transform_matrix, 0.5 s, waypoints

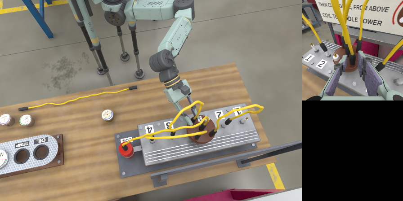R 916 -68 248, 85 0 -53, 0 -100 0, 28. Base. Camera 1036 -333 1022, -32 21 -92, 57 82 -1
matrix: 0.528 -0.004 0.849 0.916 -0.002 -1.000 -0.003 -0.068 0.849 0.000 -0.528 0.248; gripper: 0.028
base: 0.000 0.000 0.000

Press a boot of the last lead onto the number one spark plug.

matrix: 0.588 -0.318 0.744 0.826 -0.345 -0.930 -0.125 -0.083 0.732 -0.183 -0.656 0.245; gripper: 0.032
